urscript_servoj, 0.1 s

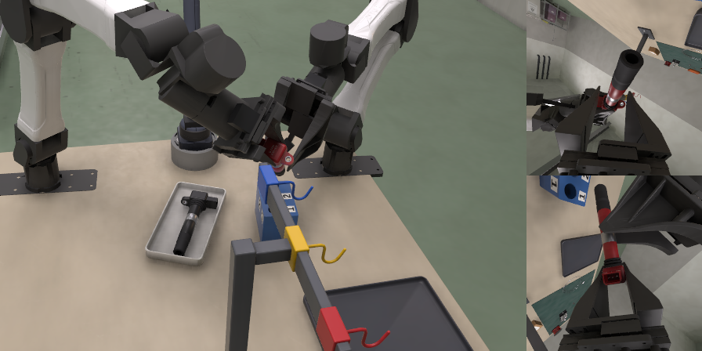R joints 41 14 81 38 56 26, 328 84 232, 9 82 -57, -54 52 66, 30. L joints 42 -51 153 -3 95 12, 287 103 193, 79 -59 -17, 56 81 -19, 45. Camera 980 -92 685, -78 20 -59, 19 98 7
servoj([0.7223, 0.2445, 1.4078, 0.6701, 0.9798, 0.4579]) # right
rq_move(154) # right
servoj([0.7384, -0.8883, 2.6769, -0.0450, 1.6660, 0.2090]) # left
rq_move(102) # left

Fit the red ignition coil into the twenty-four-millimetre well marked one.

servoj([0.7223, 0.2445, 1.4078, 0.6716, 0.9819, 0.4577]) # right
rq_move(188) # right
servoj([0.7383, -0.8878, 2.6750, -0.0542, 1.6652, 0.2090]) # left
rq_move(0) # left
